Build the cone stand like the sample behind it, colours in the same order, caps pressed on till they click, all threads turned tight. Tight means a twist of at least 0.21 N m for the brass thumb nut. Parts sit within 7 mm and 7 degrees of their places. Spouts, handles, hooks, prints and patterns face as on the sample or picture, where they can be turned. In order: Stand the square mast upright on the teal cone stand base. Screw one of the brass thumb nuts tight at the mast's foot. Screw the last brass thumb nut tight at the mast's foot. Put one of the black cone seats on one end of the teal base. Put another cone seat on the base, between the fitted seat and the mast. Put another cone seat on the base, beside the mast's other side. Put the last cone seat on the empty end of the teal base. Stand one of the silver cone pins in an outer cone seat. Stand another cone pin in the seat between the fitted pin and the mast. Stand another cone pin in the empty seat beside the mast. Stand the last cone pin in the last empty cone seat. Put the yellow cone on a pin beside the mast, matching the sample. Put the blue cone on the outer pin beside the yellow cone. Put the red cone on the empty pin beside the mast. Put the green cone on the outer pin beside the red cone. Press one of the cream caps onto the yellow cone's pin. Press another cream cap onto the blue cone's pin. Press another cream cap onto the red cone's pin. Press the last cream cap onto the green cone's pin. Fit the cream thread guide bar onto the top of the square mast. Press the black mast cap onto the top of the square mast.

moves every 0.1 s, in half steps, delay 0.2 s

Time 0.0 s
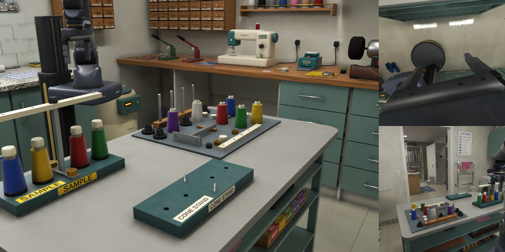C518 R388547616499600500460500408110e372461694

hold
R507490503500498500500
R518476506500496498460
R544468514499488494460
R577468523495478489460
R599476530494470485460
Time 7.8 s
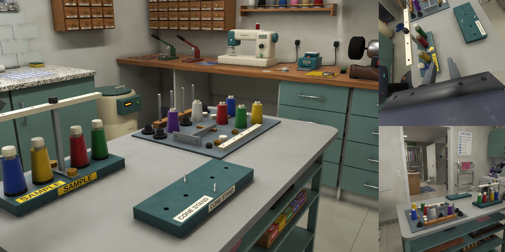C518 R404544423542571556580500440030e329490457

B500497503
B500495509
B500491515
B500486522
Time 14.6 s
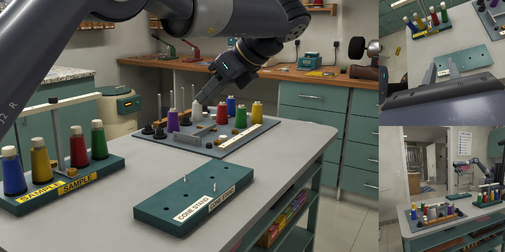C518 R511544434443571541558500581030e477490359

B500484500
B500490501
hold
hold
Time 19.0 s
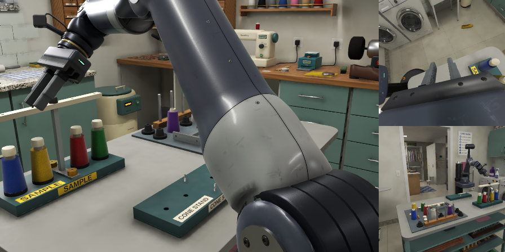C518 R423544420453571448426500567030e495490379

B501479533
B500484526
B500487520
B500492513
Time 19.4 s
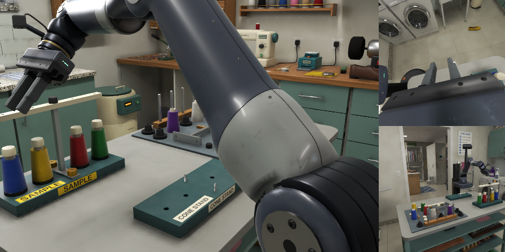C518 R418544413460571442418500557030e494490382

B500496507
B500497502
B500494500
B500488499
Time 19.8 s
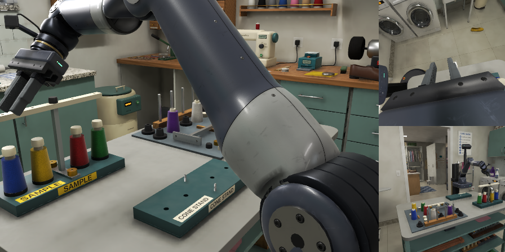C518 R417544412461571441416500555030e493490382

B499482499
B499476500
B499470500
B499465500
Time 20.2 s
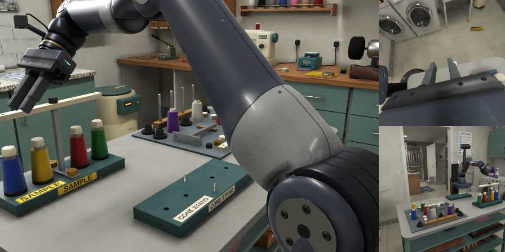C518 R420544417461571442417500555030e496490386

B498459500
B498454500
B498451499
B498446499
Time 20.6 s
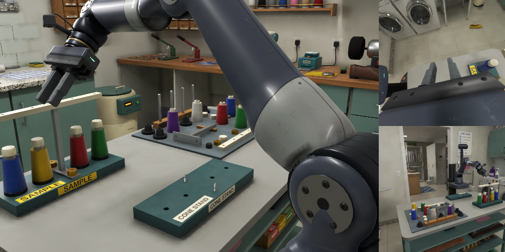C518 R430544430461571441417500555030e505490398

B498442500
B498439500
B497435499
B497433499
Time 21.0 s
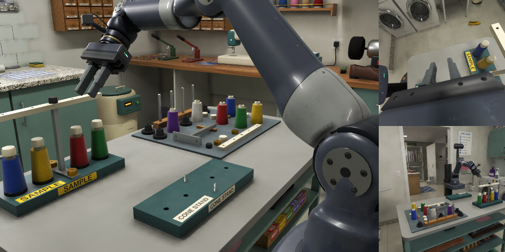C518 R444544450461571442417500555030e519490418

B497430500
B498428500
B497428499
B497428499
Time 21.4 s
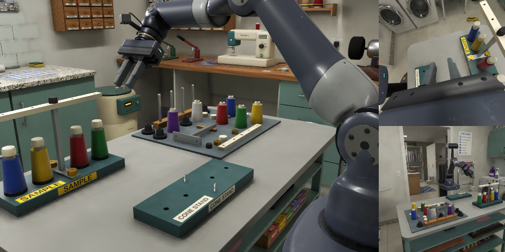C518 R462544475461571442417500555030e537490441

B497427499
B497428500
B497430500
B498430500
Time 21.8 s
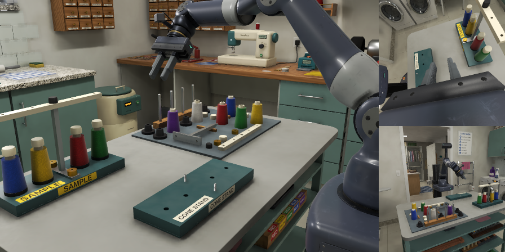C518 R482544501461571442417500556030e556490468

B498432499
B498433499
B497437499
B497441500
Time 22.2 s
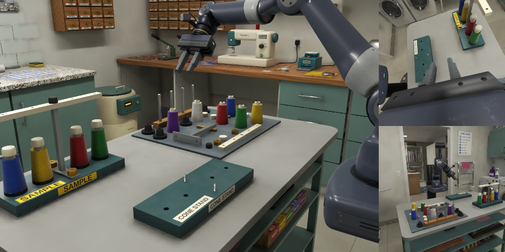C518 R502544529461571442417500556030e578490499

B498446500
B498448500
B498454499
B499459499
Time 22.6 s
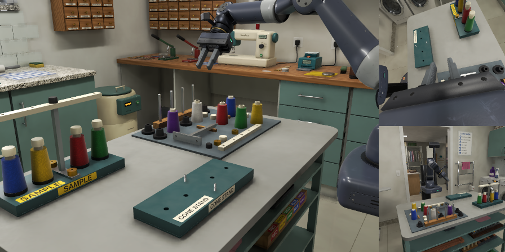C518 R515544547461571442417500556030e590490514

B499463500
B499468500
B499474500
B499481500
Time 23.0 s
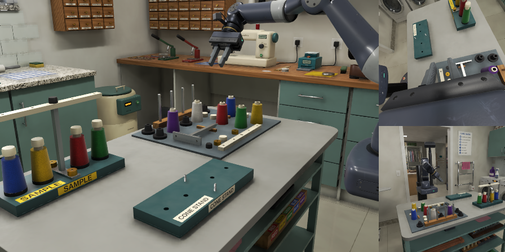C518 R526544563461571442417500556030e603490532

B499486500
B500492500
hold
hold
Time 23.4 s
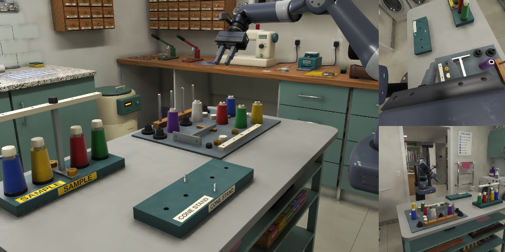C518 R530544568461571442417500556030e606490537

hold
hold
hold
hold
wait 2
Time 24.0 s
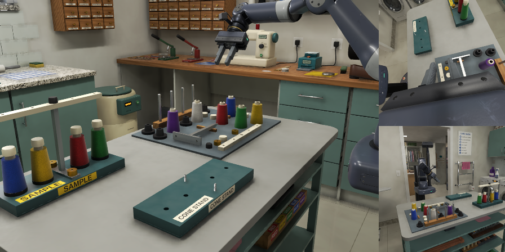C518 R530544568461571442417500556030e607490537

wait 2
B501502499
B506511496
B513523492
B517531489
B516530490
B510519494
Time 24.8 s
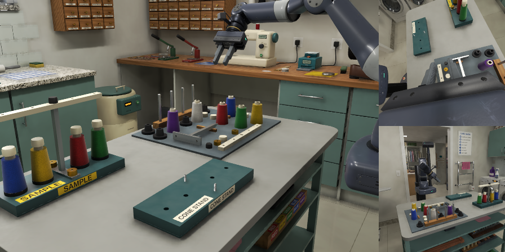C518 R527544567460571442418500557030e603490536

hold
hold
hold
hold
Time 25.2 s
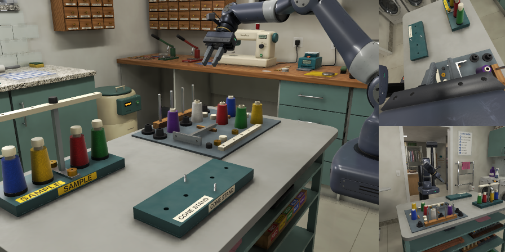C518 R519544565459571443419500559030e595490532

hold
hold
hold
R497504503
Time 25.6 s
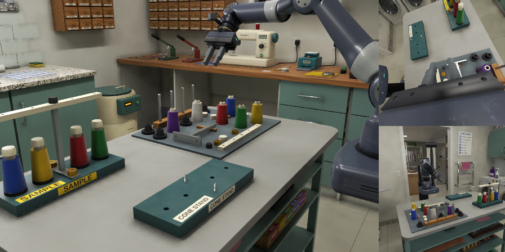C518 R520544565459571443419500559030e595490532

R492516508
R485552514
R482586519
R480606519
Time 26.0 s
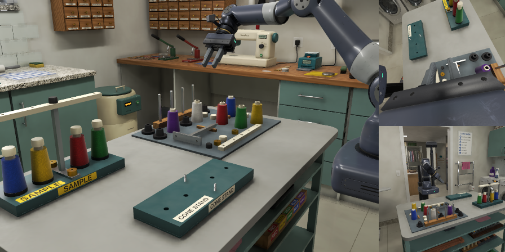C518 R518550567459571443419500558030e593494535

R480612519
R479612517500502500500
R481612517
R483610516
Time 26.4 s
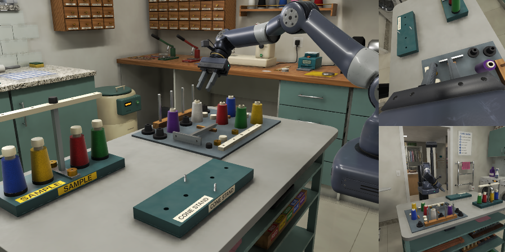C518 R513571571459571443419500558030e588504540

R485602514
R488584509
R493566506
R499546502
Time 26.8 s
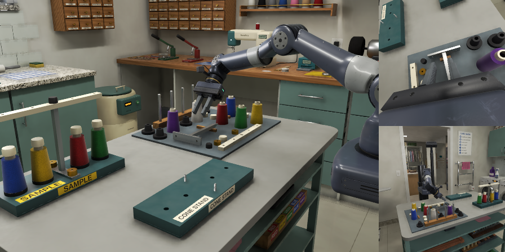C518 R509595574459571443419501559030e583521545

R500526502
R500512500
R502504500
hold
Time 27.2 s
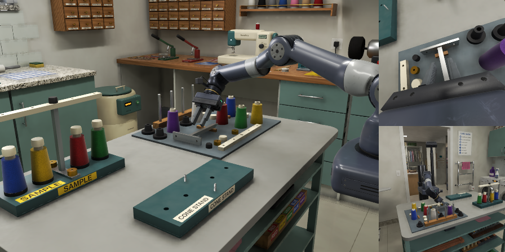C518 R508604575459571443419500559030e582530547

hold
hold
R501504498
R501512498
R501526498
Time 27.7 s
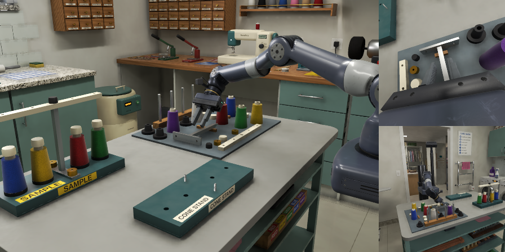C518 R509604575459571443419500559030e582530547

R501534498
R501534498
R500524498
R502516500
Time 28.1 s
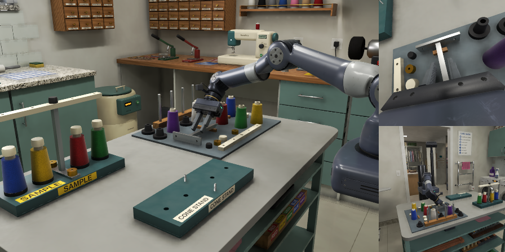C518 R509611575459571443419500559030e581535548

R502510500
hold
hold
R502498500500500498470
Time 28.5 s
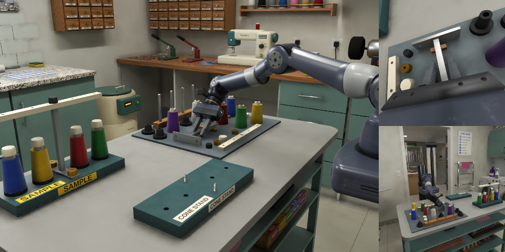C518 R509614575459571443419500559030e581537548

hold
hold
hold
hold
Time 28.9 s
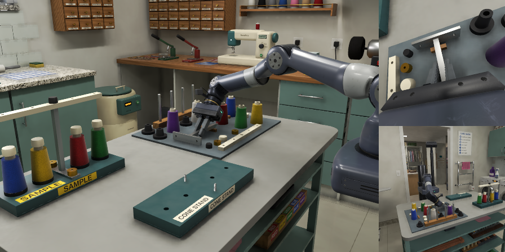C518 R509614575459571443419501559014e581538548

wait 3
R501486498
R501474496
R501460485503500497500
R501450469507500494500
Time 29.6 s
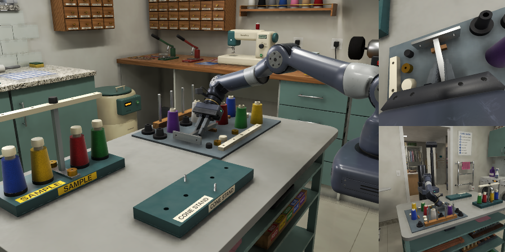C518 R509613575459571443419501559013e581537548

R501448440514500491500
R501454418520500487500
R503458405527498482500
R502464401530498477500
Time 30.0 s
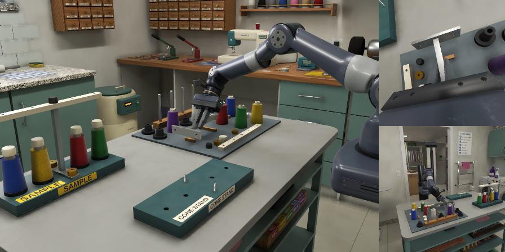C518 R508603565463578449420501559013e580520542

R503468397533500476500
R504472401535500475500
R504472403537500473500
R504472403536500471500
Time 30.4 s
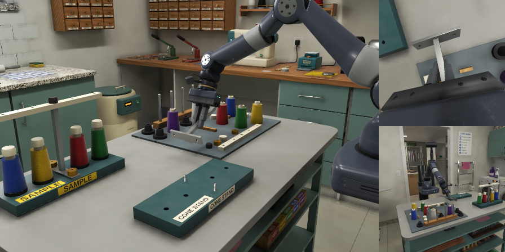C518 R509596543478593470420500559013e579496523

R504470403538500471500
R504468403539500473500
R507470404539500473500
R507468404539500473500
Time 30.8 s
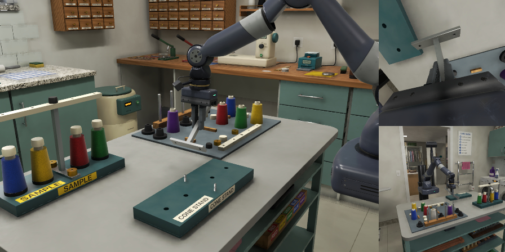C518 R509590522500600499419500559013e576486502

R505468405539500473500
R504466403537500473500
R504464403535500473500
R506466400533500476500
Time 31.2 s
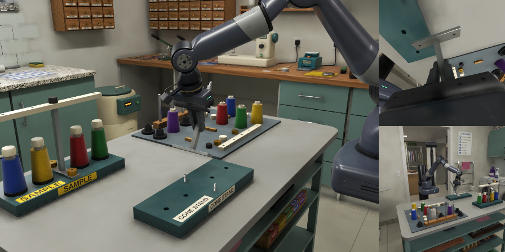C518 R509582498523592532419499559013e570487478

R505470398530500479500
R504474401526500480500
R502488409521500483500
R503502425516500488500
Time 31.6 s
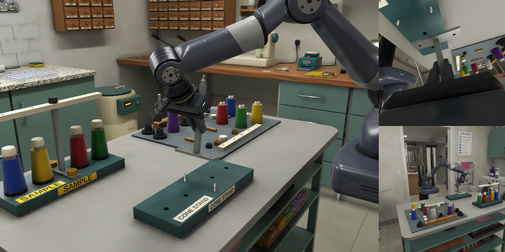C518 R509576479536579550419499559013e565494466

R504516456509502494500
R503526479503500497500
R501524494
R502516500
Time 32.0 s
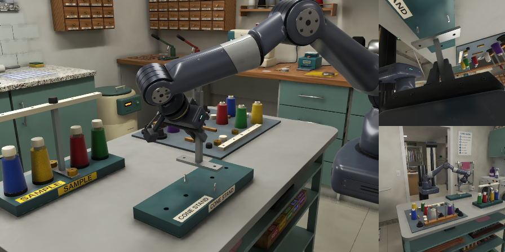C518 R509578465542570558419499559013e561505454

hold
R502500501
hold
hold
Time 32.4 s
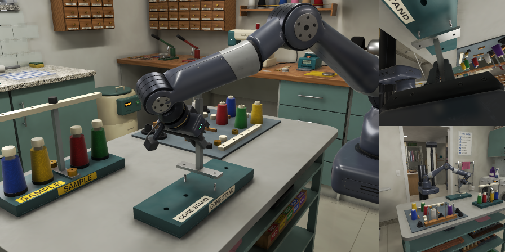C518 R509581464542570558419500559013e560508453

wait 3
R502498501
hold
hold
R505506503
R505516505
R505524505
R503526503
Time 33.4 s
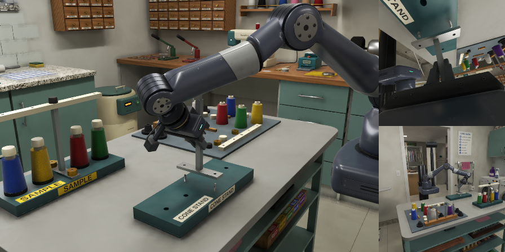C518 R509583465542570558419500559013e559508454

R502520501
R502516500
R502516500
R502516500
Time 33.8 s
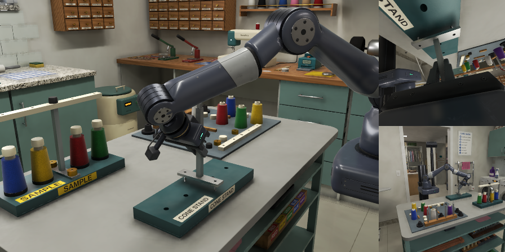C518 R509588465542570558419500559013e558510454

R502508501
hold
R502498501
hold
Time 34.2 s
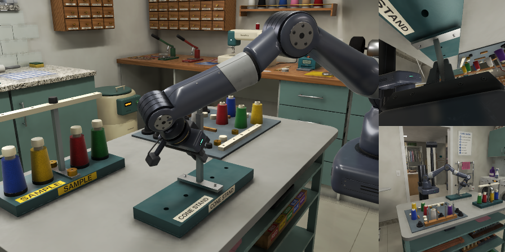C518 R509591465542570558419500559013e558512453

hold
R502504500
R502508500
R502506500
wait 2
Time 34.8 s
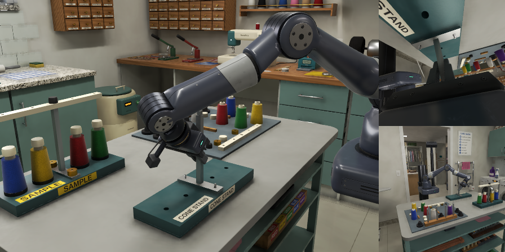C518 R509592465542570558419500559013e557513453

R502500501500500500510
hold
hold
hold
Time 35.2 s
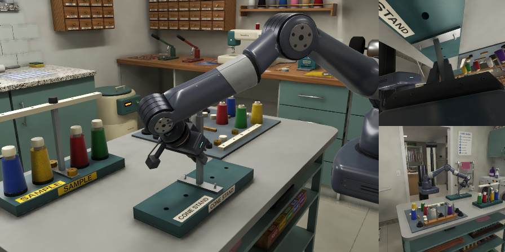C518 R509593465542570558419499559018e557513453

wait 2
R504476501
R504450501500500500520
R507420504
R511398512499502502500
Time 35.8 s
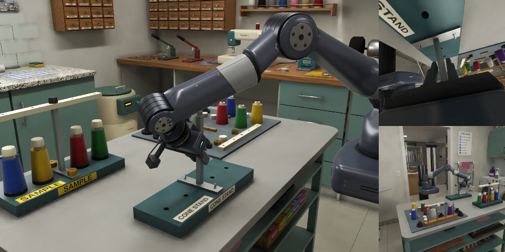C518 R510589465542570558419500559024e559510453

R524396531497508503500
R538408551493512504500
R548432575491516506500
R554458590492520508500
